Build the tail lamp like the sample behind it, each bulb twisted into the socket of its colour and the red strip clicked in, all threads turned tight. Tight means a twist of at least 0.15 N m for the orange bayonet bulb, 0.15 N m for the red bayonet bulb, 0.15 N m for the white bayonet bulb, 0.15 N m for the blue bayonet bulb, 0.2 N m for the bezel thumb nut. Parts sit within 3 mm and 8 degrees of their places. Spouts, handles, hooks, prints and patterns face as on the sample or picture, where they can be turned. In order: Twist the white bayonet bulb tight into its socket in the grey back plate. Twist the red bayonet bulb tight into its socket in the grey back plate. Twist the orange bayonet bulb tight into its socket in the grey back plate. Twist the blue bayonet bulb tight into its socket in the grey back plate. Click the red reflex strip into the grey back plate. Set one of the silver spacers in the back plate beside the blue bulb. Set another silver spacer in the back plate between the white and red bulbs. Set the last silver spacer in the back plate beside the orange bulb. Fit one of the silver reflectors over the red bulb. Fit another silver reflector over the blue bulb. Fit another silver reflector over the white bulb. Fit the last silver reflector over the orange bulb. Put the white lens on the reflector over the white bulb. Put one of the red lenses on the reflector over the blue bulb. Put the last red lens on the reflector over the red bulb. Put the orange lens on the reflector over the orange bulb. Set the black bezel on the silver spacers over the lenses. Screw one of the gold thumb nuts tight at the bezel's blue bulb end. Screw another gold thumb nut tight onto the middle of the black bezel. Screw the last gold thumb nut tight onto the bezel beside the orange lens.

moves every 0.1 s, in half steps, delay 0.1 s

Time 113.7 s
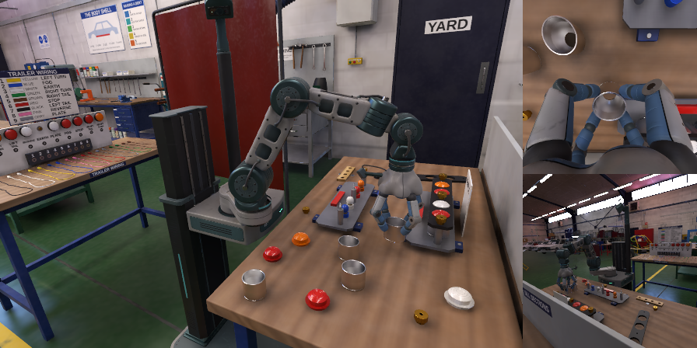C521 R586607434500600500596500527050t500465657i534500657m500533657r466500657e519521450

R496468605
R495468608
R496468607
R496470605
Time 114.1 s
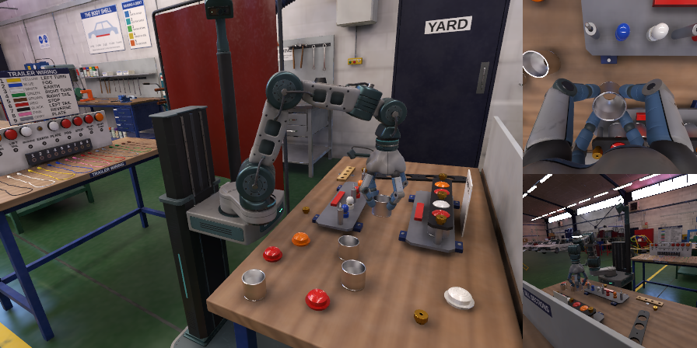C521 R585600456500600500596500527050t500465657i534500657m500533657r466500657e515517458

R496470605
R494468606
R496468605
R496470605
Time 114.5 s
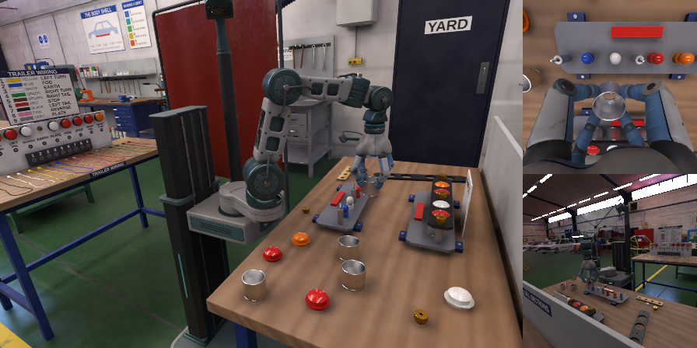C521 R584594479500600500596500527050t500465657i534500657m500533657r466500657e515515465

R496476605
R497492598
R496512583e523510527
R500526553
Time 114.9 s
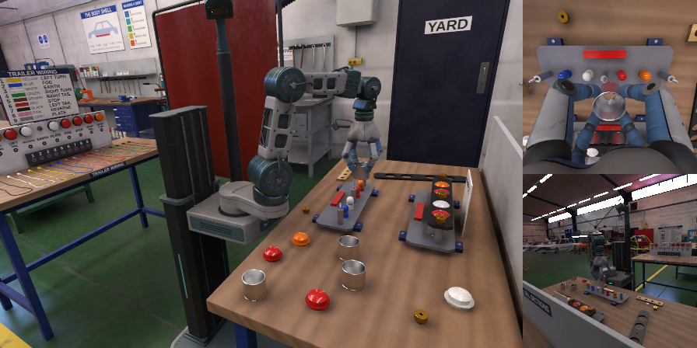C521 R583589501500600500596500527050t500465657i534500657m500533657r466500657e518515472

R499528522
R500520504
R500508500
hold
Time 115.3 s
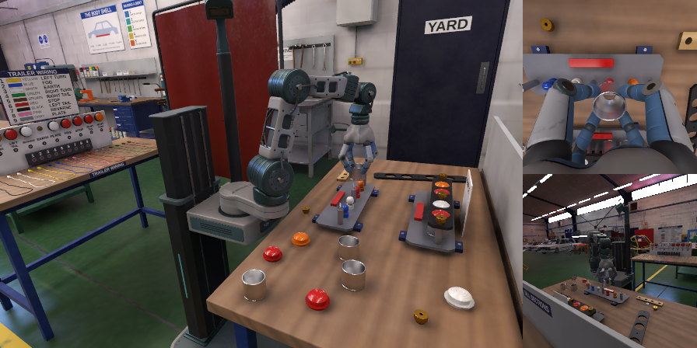C521 R583594508500600500596500527050t500465657i534500657m500533657r466500657e520517475

hold
R502512499
R502524499
R502532499
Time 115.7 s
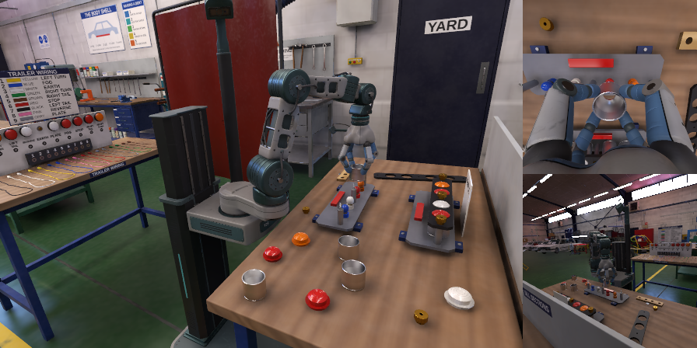C521 R583595508500600500596500527050t500465657i534500657m500533657r466500657e521517475

R500534500
R500536500
R500536500
R500534500
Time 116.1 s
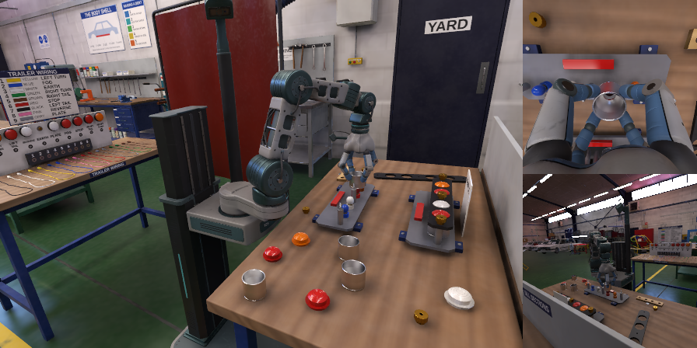C521 R583603508500600500596500527050t500465657i534500657m500533657r466500657e522518476

R500534500
R500532500
R498528501
R498520501
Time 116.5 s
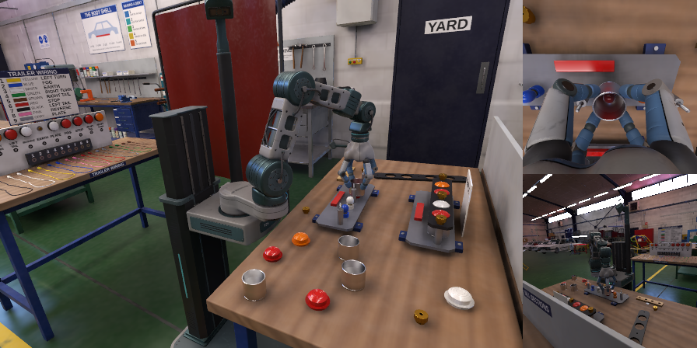C521 R583610508500600500596500527050t500465657i534500657m500533657r466500657e524519477

R500512500
hold
hold
R499500498
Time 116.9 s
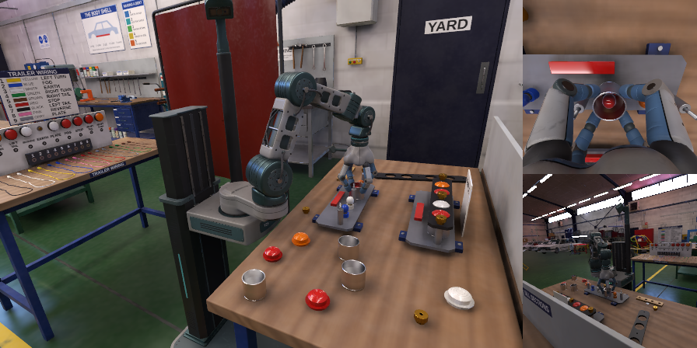C521 R583613508500600500596500527050t500465657i534500657m500533657r466500657e525519477

hold
Ri484499494m500483493r516499494
hold
Rt500506498i492499497m500491497r508499497
R500498500t500501500i500500501m500501500r501500500
R500492500t500498500i502500500m500502500r498500500
R500480500t500496500i504500500m500504500r496500500
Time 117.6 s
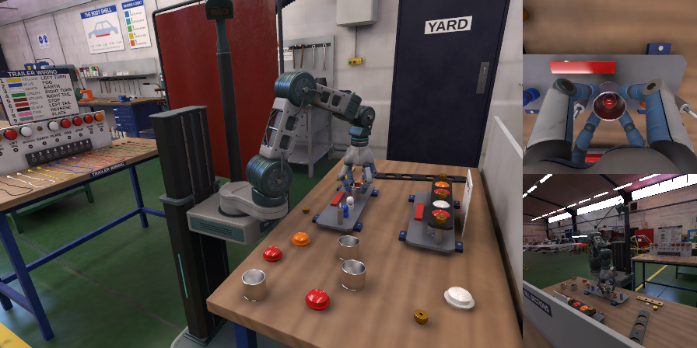C521 R583613508500600500596500527051t500464657i535500657m500534657r465500657e525519477

R500468500t500495500i504500500m500504500r496500500
R500460500t500497500i503500500
R501466502t500498500i503500500m500504500r496500500
Ri503500500
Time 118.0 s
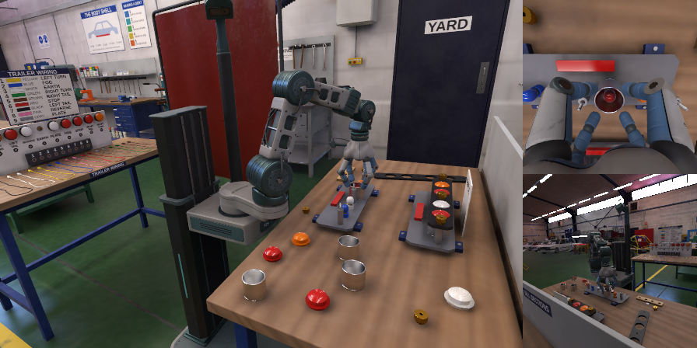C521 R583607508500600500596500527060t500459657i539500657m500538657r461500657e523518476

Rt500499500m500503500
hold
hold
R495480485t500498500i502500500m500502500r498500500
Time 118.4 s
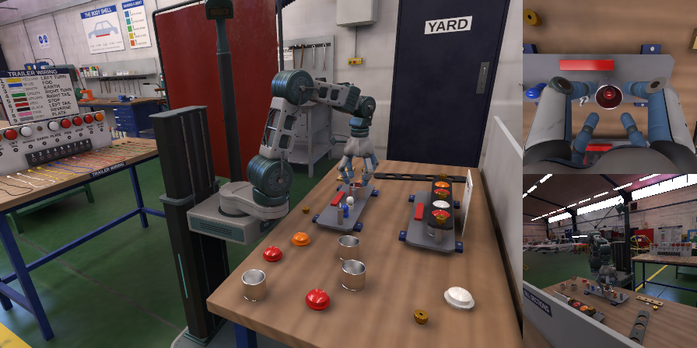C521 R583605508500600500596500527064t500458657i542500657m500542657r458500657e523518476

R488464468
R477466436i501500500
R467480409
R462490394
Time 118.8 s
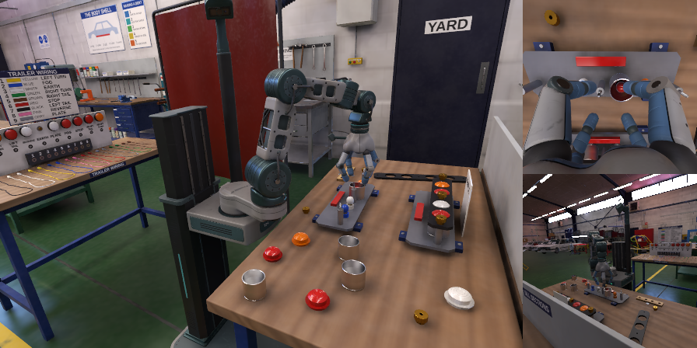C521 R580599499500600500596500527068t500456657i543500657m500543657r457500657e518516472

R459494391
R462496392
R462498392
R462498392
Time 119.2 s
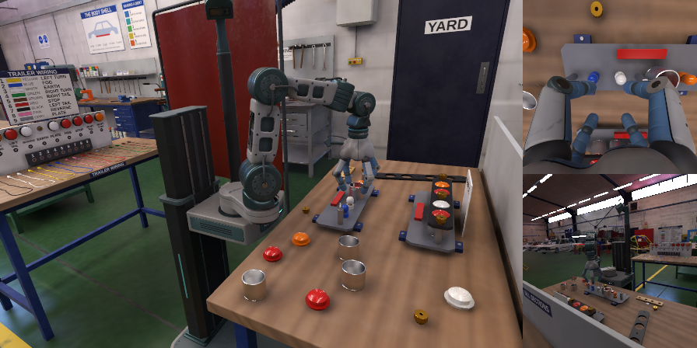C521 R572598476500600501596500527068t500456657i543500657m500543657r456500657e505514462

R461498395
R462498394
R462498392
R462498392
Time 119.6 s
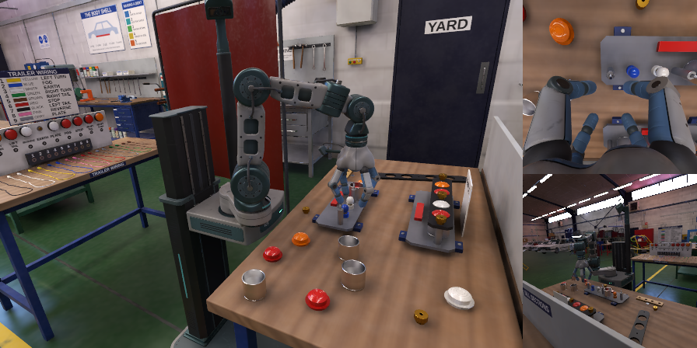C521 R564598453500600501596500527068t500456657i543500657m500543657r456500657e495514456

R462502394
R467514403
R471528417
R480536447
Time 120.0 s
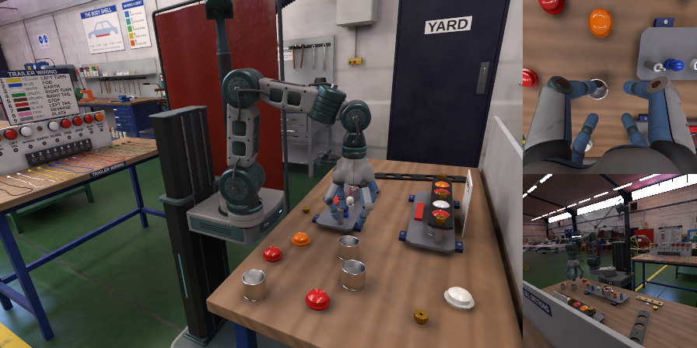C521 R556599432500600501596500527068t500456657i543500657m500543657r456500657e490514453

R491536476
R499522494
R499508498e497502493
hold
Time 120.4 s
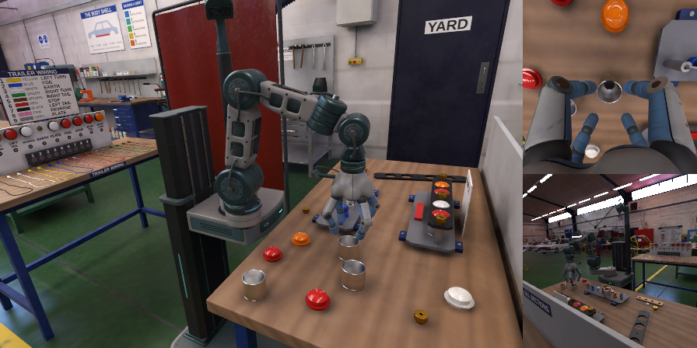C521 R554605426500600500596500527068t500456657i543500657m500543657r456500657e491515450

hold
hold
hold
hold
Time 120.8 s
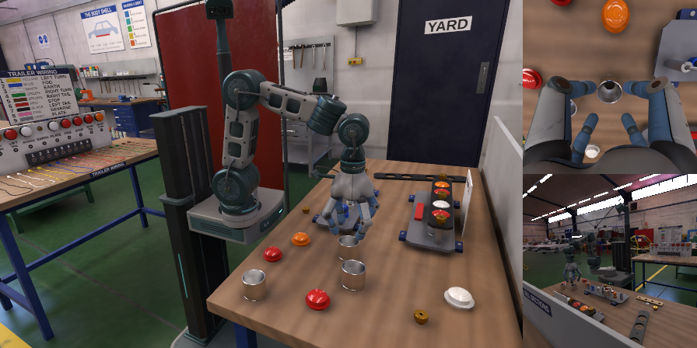C521 R554605426500600500596500527068t500456657i543500657m500543657r456500657e491515449

R500516500
R498532501
R498540501
R498540501
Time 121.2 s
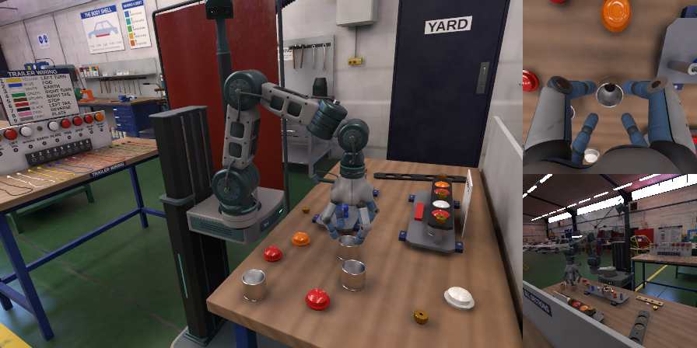C521 R554610426500600500596500527068t500456657i543500657m500543657r456500657e492515449

R500536500
R500530500
R500520500
R500512500t500505500i494500500m500495500r505500500
